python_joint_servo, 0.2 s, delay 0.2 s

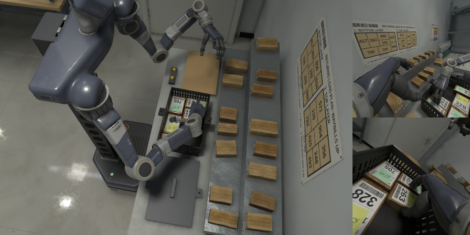R joints 33 46 -96 75 96 -41 -65, 422 55 58, 1 27 -96, 3 96 27, 72, tips 15 4 125, 24 90 126, 7 91 126, -10 40 66, -22 39 60. L joints 39 30 -1 93 79 -106 -23, 456 242 312, 0 -71 -71, -80 42 -42, 83, tips 15 2 124, 24 -95 126, 6 -96 126, -10 -40 66, -21 -39 60. Torso joints 654. Base. Camera 448 -649 1312, -8 47 -88, 98 18 0
right.servo_j([0.577, 0.811, -1.672, 1.317, 1.679, -0.715, -1.142])
right.gripper.move(0.072)
right.move_thumb(0.015, 0.004, 0.125)
right.move_index(0.024, 0.090, 0.126)
right.move_middle(0.007, 0.091, 0.126)
right.move_ring(-0.010, 0.040, 0.066)
right.move_little(-0.022, 0.039, 0.060)
left.servo_j([0.686, 0.520, -0.014, 1.624, 1.377, -1.851, -0.407])
left.gripper.move(0.083)
left.move_thumb(0.015, 0.002, 0.124)
left.move_index(0.024, -0.095, 0.126)
left.move_middle(0.006, -0.096, 0.126)
left.move_ring(-0.010, -0.040, 0.066)
left.move_little(-0.021, -0.039, 0.060)
torso.move(0.654)
base.move(0.000, 0.000, 0.000)

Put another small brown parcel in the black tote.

right.servo_j([0.614, 0.831, -1.681, 1.367, 1.665, -0.733, -1.106])
right.move_thumb(0.015, 0.003, 0.125)
right.move_middle(0.006, 0.091, 0.126)
right.move_little(-0.021, 0.039, 0.060)
left.move_little(-0.021, -0.039, 0.059)
